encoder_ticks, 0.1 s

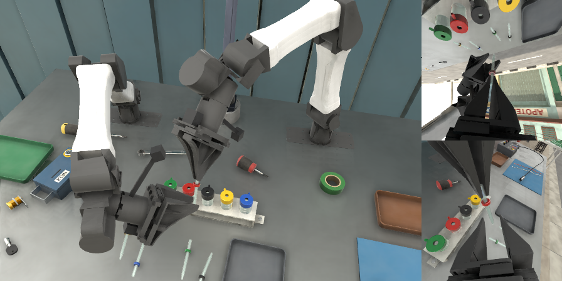R joints 16 45 68 64 31 66, 441 -16 124, -21 83 -51, 80 45 40, 32. L joints 49 9 94 29 110 -2, 406 -4 176, 71 -30 -64, 56 79 26, 6. Camera 838 90 707, -71 -11 -70, -16 99 0
2232,2559,2823,2771,2399,2801,32,2601,2154,3120,2380,3295,2023,6

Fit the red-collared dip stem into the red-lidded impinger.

2224,2560,2815,2791,2399,2788,32,2601,2154,3120,2380,3295,2023,0
